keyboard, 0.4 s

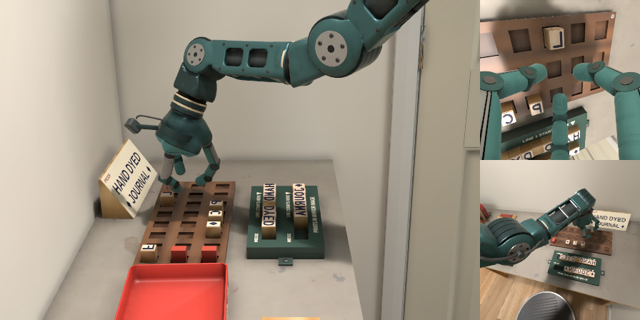R -117 525 1221, -5 92 38, 59 -28 76, 35, tips 0 -26 152, 22 13 153, -23 13 152. Camera 601, -1 37 93, 100 3 0

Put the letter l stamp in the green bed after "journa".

> a31 f9 w13 i5 e20 j9 x1
